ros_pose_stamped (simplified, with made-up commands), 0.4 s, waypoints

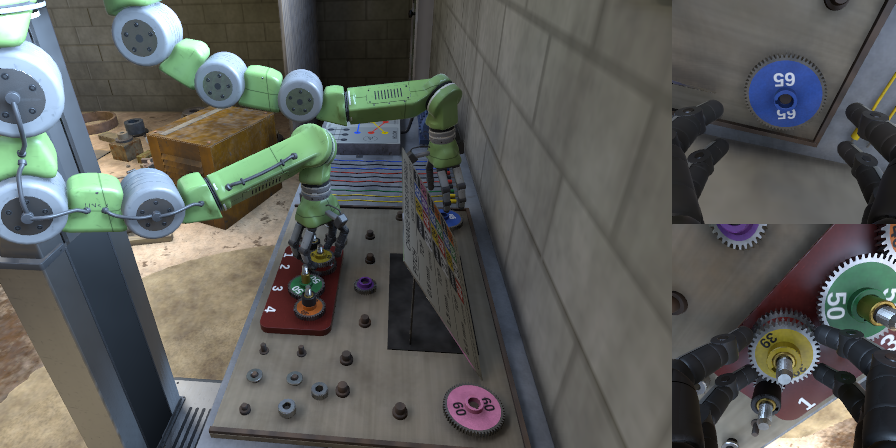R 438 49 66, 0 0 -100, -70 -72 0, 48, tips 19 -32 146, 18 32 146, -18 33 146, -18 -32 146. L 723 278 99, 14 3 -99, -25 97 0, 99, tips 19 58 147, 18 -57 147, -18 -57 147, -18 57 147. Base. Camera 585 -766 656, -11 84 -53, 99 11 -4
right_pose: {position: {x: 0.4382, y: 0.0485, z: 0.0663}, orientation: {x: -0.927, y: 0.375, z: -0.001, w: 0.001}}
right_gripper: {position: 0.0485}
right_thumb: {thumb_x: 0.0188, thumb_y: -0.0320, thumb_z: 0.1460}
right_index: {index_x: 0.0184, index_y: 0.0325, index_z: 0.1463}
right_middle: {middle_x: -0.0184, middle_y: 0.0330, middle_z: 0.1459}
right_ring: {ring_x: -0.0184, ring_y: -0.0320, ring_z: 0.1464}
left_pose: {position: {x: 0.7231, y: 0.2784, z: 0.0988}, orientation: {x: -0.128, y: 0.989, z: 0.008, w: 0.069}}
left_gripper: {position: 0.0990}
left_thumb: {thumb_x: 0.0190, thumb_y: 0.0577, thumb_z: 0.1465}
left_index: {index_x: 0.0184, index_y: -0.0574, index_z: 0.1468}
left_middle: {middle_x: -0.0184, middle_y: -0.0571, middle_z: 0.1466}
left_ring: {ring_x: -0.0184, ring_y: 0.0570, ring_z: 0.1469}
base: {forward: 0.0000, left: 0.0000, turn_left: 0.000}

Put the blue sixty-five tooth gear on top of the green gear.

right_pose: {position: {x: 0.4389, y: 0.0388, z: 0.1117}, orientation: {x: -0.919, y: 0.395, z: -0.001, w: 0.001}}
right_gripper: {position: 0.0442}
right_thumb: {thumb_x: 0.0189, thumb_y: -0.0306, thumb_z: 0.1459}
right_index: {index_x: 0.0184, index_y: 0.0295, index_z: 0.1463}
right_middle: {middle_x: -0.0184, middle_y: 0.0314, middle_z: 0.1460}
right_ring: {ring_x: -0.0184, ring_y: -0.0296, ring_z: 0.1464}
left_pose: {position: {x: 0.7230, y: 0.2782, z: 0.0991}, orientation: {x: -0.128, y: 0.989, z: 0.008, w: 0.069}}
left_gripper: {position: 0.0995}
left_thumb: {thumb_x: 0.0189, thumb_y: 0.0578, thumb_z: 0.1465}
left_index: {index_x: 0.0184, index_y: -0.0577, index_z: 0.1468}
left_middle: {middle_x: -0.0184, middle_y: -0.0575, middle_z: 0.1466}
left_ring: {ring_x: -0.0184, ring_y: 0.0569, ring_z: 0.1468}
